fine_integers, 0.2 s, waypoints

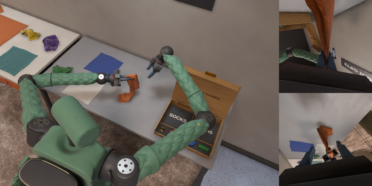R 825 -52 1063, -24 44 -87, -88 -48 0, 70. L 765 59 1012, 48 -88 -1, 81 44 39, 7. Base. Camera -274 -430 2258, 59 23 -78, 41 -91 4
82491,-5245,106306,-24118,14351,6451,7018,76512,5944,101220,10715,11916,-5253,734,0,0,0

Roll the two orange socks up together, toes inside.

82491,-5270,106300,-24128,14352,6435,7018,76473,5960,101224,12005,10372,-3272,580,-8,21,5
